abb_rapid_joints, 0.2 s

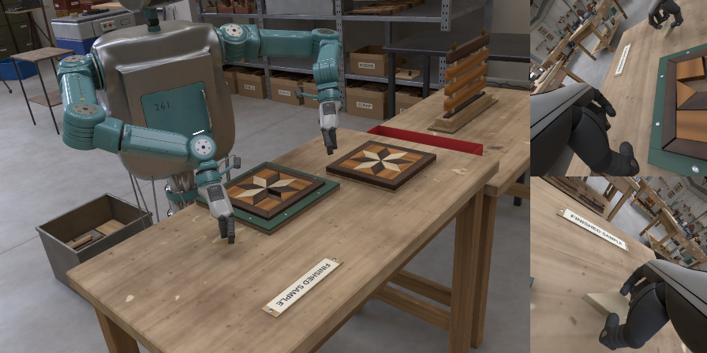R joints 86 14 -107 83 -137 69 -83, 566 -57 43, 0 0 -100, 98 -20 0, 20, tips 17 23 107, 17 72 108, 6 44 65. L joints 61 74 -64 115 71 -50 13, 469 309 131, -1 -1 -100, -88 47 0, 30, tips 16 -16 107, 16 -78 107, 6 -44 74. Torso joints 339. Base. Camera 1538 -382 687, -82 37 -43, 46 88 -12
T_ROB_R: MoveAbsJ [86.1,14.2,-107.4,82.7,-137.2,69.4,-82.6], vmax, fine, tool0;
T_ROB_R: g_MoveTo 20.2;
T_ROB_R: Set_thumb [17.1,22.6,106.6];
T_ROB_R: Set_index [16.8,72.0,107.6];
T_ROB_R: Set_middle [6.0,43.7,65.3];
T_ROB_L: MoveAbsJ [60.8,74.3,-63.8,114.6,71.3,-50.5,13.3], vmax, fine, tool0;
T_ROB_L: g_MoveTo 30.3;
T_ROB_L: Set_thumb [16.1,-15.8,107.0];
T_ROB_L: Set_index [16.1,-78.3,107.3];
T_ROB_L: Set_middle [6.4,-43.8,73.6];
Set_torso [339.4];
Set_base [0.0,0.0,0.0];

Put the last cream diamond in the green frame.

T_ROB_R: MoveAbsJ [88.9,14.2,-107.5,89.4,-136.4,66.3,-89.2], vmax, fine, tool0;
T_ROB_R: g_MoveTo 5.5;
T_ROB_R: Set_thumb [17.4,27.8,105.1];
T_ROB_R: Set_index [17.3,66.9,105.9];
T_ROB_R: Set_middle [6.0,43.8,63.2];
T_ROB_L: MoveAbsJ [60.5,74.5,-63.8,115.0,70.2,-50.1,13.7], vmax, fine, tool0;
T_ROB_L: g_MoveTo 30.1;
T_ROB_L: Set_thumb [16.5,-16.2,106.9];
T_ROB_L: Set_index [15.8,-78.3,107.1];
T_ROB_L: Set_middle [6.4,-43.7,73.5];
Set_base [0.2,-0.1,0.0];
